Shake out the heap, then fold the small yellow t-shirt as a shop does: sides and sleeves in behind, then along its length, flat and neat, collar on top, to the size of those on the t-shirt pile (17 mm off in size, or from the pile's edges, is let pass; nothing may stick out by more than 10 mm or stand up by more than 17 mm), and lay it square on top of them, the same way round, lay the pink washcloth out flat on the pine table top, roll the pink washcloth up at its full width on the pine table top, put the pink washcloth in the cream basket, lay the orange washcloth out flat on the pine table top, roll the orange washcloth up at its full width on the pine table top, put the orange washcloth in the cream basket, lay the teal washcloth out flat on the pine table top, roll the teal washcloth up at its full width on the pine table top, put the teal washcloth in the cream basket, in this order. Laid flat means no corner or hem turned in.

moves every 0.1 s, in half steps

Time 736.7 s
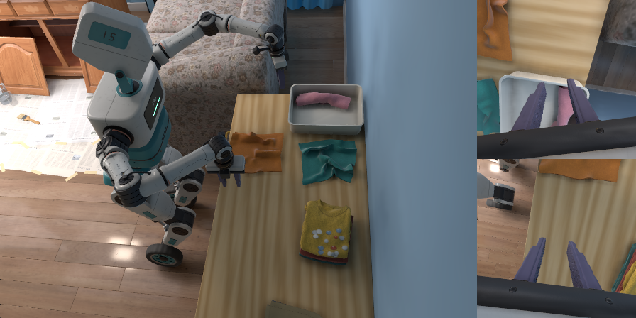C553 R457828468501599513600500494040e391759423 L508832600507600500478502598040e436768634

R519504516496480498500 L475496471494464499500
R519502516496480498500 L472496468494462499500
R517502517496480498500 L471496469494462499500
R517504517496480498500 L471496469496464501500
R517504517496480498500 L472496468496464501500
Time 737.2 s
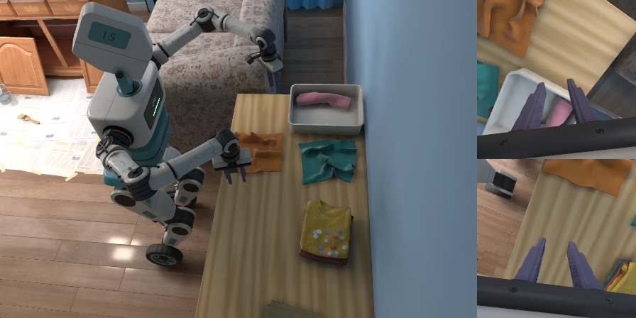C553 R462828473501600509599498514040e397759428 L501831592509600499446506584040e434765637

R518504519496480498500 L472498468494462499500
R518506519496480498500 L473498470494462499500
R518506519496480498500 L473498470494462499500e494484499
R518504519496480498500 L472500468496462501500
R516506518496480498500 L471500467496462501500
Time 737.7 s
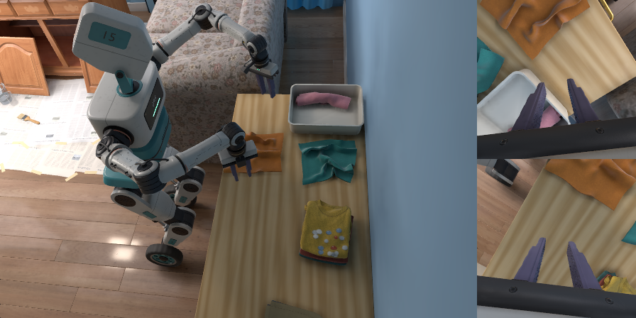C553 R467830478501600505594498533040e404759433 L493830583511599498420510559040e433762638

R517506520495480496500 L471500469494464499500
R518506519495480496500e514494520 L472498468496464498500
R518506519496480498500 L472498468496462498500
R518506519496480498500 L472500468496462501500
R517506520496480498500 L472502468496462501500
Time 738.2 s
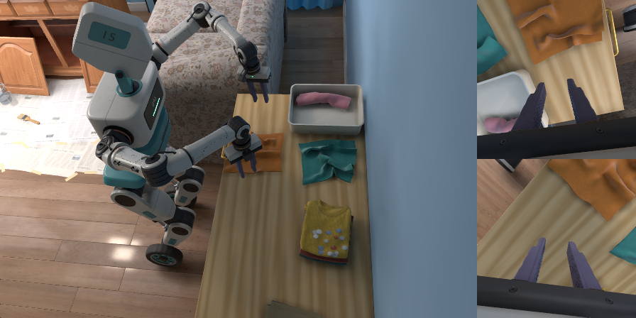C553 R471831483502600502587498549040e409759439 L486830576513599498406513531040e432759636

R518506522498480497500 L472500468494462499500
R518506522498480497500 L472498468494464499500
R518506522497480500500 L473500465492464499500
R516508523498480501500 L473502465492464499500
R516508523500480500500 L472504468492462499500e496482488
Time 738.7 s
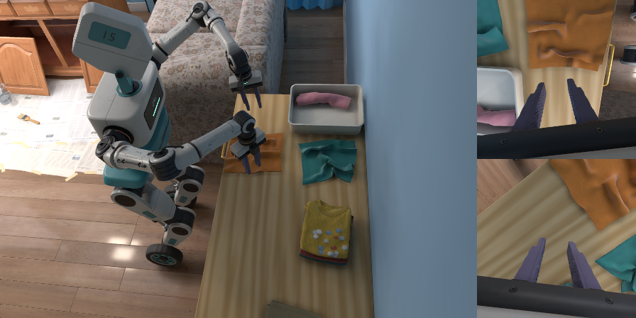C553 R476833489503600499575498566040e414760445 L478830566515599497401515492040e432756633

R518508522499480498500 L471504467492462499500
R516510523499480498500 L473506465490464497500
R516510523500480500500 L474508467490464497500
R517512524500480500500 L473510465492464499500
R516512523500482500500 L473510465492464499500
